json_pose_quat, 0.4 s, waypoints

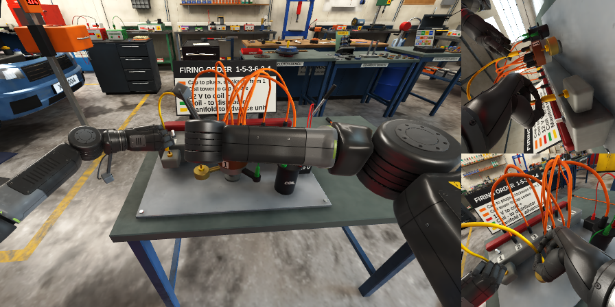R 607 83 206, 55 54 -64, 70 -71 -1, 0, tips 17 39 106, 19 55 109, 7 45 61, -10 44 55, -23 42 50. L 694 214 151, 89 -28 -37, 26 96 -10, 0, tips 18 -38 107, 19 -53 108, 6 -45 62, -10 -43 56, -22 -42 50. Base. Head 0 30. Camera 143 2 500, 80 0 -60, 0 -100 0
{"right": {"position": [0.607, 0.083, 0.206], "rotation": [0.164, -0.838, -0.341, -0.393], "gripper": 0.000, "thumb": [0.017, 0.039, 0.106], "index": [0.019, 0.055, 0.109], "middle": [0.007, 0.045, 0.061], "ring": [-0.010, 0.044, 0.055], "little": [-0.023, 0.042, 0.050]}, "left": {"position": [0.694, 0.214, 0.151], "rotation": [0.551, 0.079, 0.823, -0.115], "gripper": 0.000, "thumb": [0.018, -0.038, 0.107], "index": [0.019, -0.053, 0.108], "middle": [0.006, -0.045, 0.062], "ring": [-0.010, -0.043, 0.056], "little": [-0.022, -0.042, 0.050]}, "base": [0.000, 0.000, 0.000], "head": [-0.002, 0.523]}

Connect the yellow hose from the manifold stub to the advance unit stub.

{"right": {"position": [0.608, 0.083, 0.206], "thumb": [0.019, 0.052, 0.099], "index": [0.022, 0.041, 0.100], "middle": [0.007, 0.045, 0.062], "little": [-0.022, 0.042, 0.051]}, "left": {"position": [0.700, 0.211, 0.148], "rotation": [0.551, 0.070, 0.823, -0.120], "thumb": [0.020, -0.052, 0.098], "index": [0.022, -0.039, 0.099], "middle": [0.006, -0.046, 0.062]}, "head": [-0.004, 0.525]}
